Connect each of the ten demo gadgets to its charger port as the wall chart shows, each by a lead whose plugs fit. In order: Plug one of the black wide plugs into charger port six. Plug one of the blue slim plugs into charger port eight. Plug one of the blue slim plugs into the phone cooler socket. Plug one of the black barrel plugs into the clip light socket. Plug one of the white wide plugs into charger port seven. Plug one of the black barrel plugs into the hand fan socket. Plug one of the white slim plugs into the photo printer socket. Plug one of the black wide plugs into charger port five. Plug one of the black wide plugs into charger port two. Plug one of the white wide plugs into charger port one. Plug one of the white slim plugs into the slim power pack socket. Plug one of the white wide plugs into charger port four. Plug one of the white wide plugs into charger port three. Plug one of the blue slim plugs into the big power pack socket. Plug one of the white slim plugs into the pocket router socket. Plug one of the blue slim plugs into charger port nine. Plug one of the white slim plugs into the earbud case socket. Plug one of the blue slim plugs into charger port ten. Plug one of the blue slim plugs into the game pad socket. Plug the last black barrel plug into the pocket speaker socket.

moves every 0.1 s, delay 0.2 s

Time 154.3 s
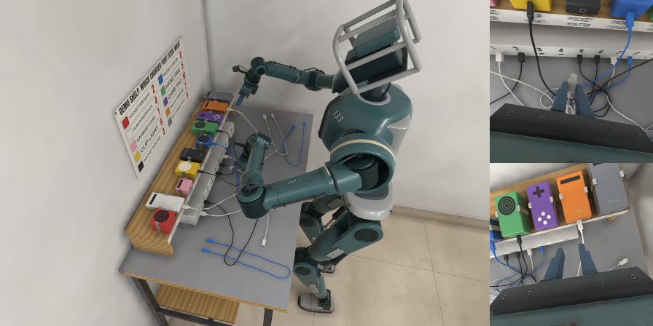C545 R497716561459591510523500597028e586696576 L491742476453586517535500594015e510685393

L489535501500494501500
L487532499
L484526498
L481519499501500500500e501503502
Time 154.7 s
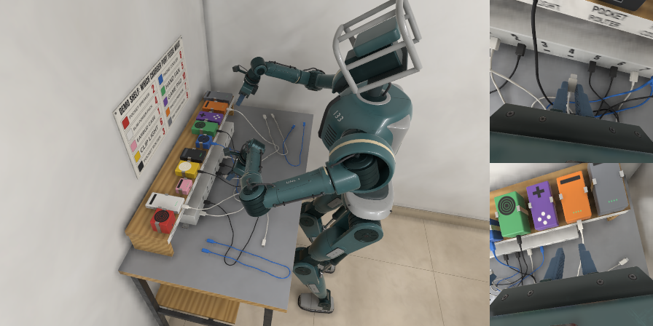C545 R497717561459591510523500597028e586696576 L486756477450586511523501597015e513692397

L481513500
L487506500
hold
hold
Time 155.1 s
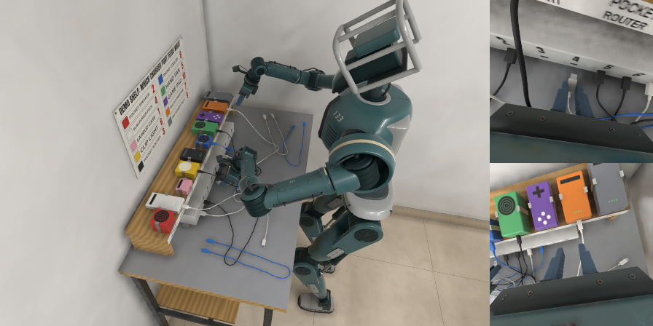C545 R497717561459591510523500597028e586696576 L478762476450586511523500597015e513693398

hold
L500500500
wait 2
L496499499
L493498499500499499500
L492498499
L494499501
